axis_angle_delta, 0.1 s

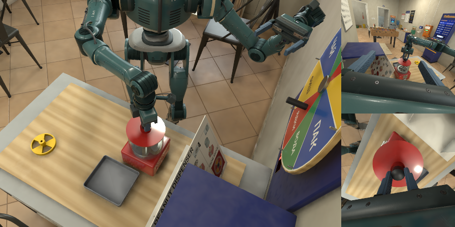R 592 -61 267, 0 0 -100, 94 33 0, 31. L 445 343 512, 56 -82 -7, -83 -56 -8, 110. Base. Camera 1078 -46 1037, -56 8 -82, 5 100 6

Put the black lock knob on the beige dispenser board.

right position: 0.0 0.2 0.3; rotation: 0.01 0.01 1.00 31.0; gripper: 0.0
left position: 0.0 0.0 0.0
base: 0.0 0.0 0.0
